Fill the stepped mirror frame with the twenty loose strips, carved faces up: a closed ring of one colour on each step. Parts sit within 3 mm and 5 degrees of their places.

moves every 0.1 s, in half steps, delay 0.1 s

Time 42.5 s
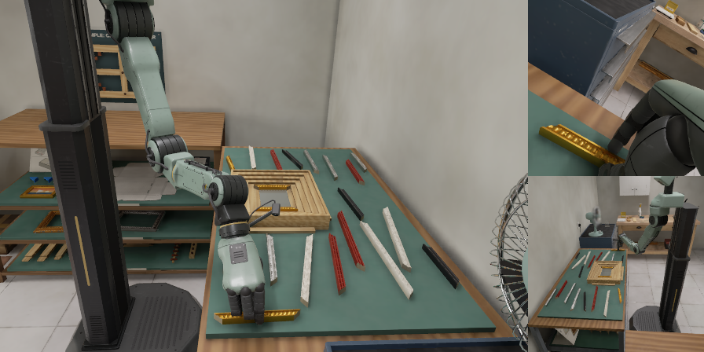C524 R503648399517599499511497401005t520538649i521573650m508552589r487549580e435599499

Rt501509497i501490496m500500497r500500497
Rt501516495i502484494m500500496r500500496
Rt502517494
Rt502517495i503485495m500500496r500500497
Rm500500496r500500497
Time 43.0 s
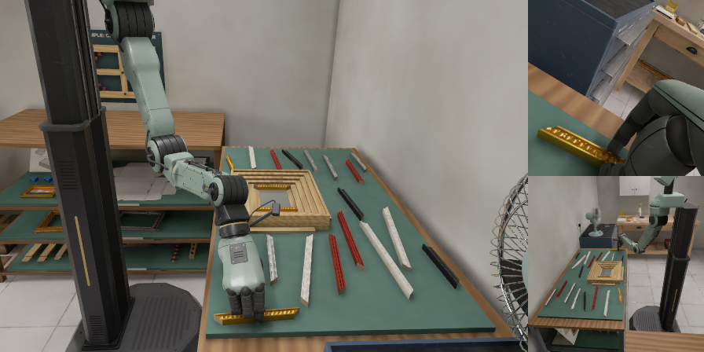C524 R503648399517599499511497401003t519539648i521571650m508553586r487549576e435599499

Ri503484494m500500496r500500497
Rm500500496r500500497
R500494500m500500496r500501497
R500486500
R500466500m500500497r500501497
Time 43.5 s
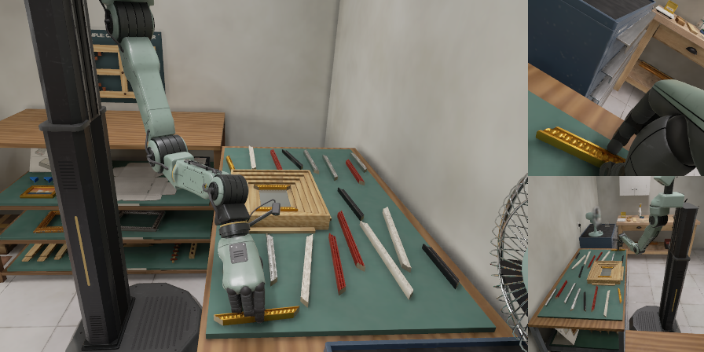C524 R503647399517599499511497401003t519540648i522571650m508553579r487549571e435599499

R501444503
R501432514500496500500m500501498r500501498
R500434535500490500500
R497452563500480500500t503516495r499502499
R498476592500470500500
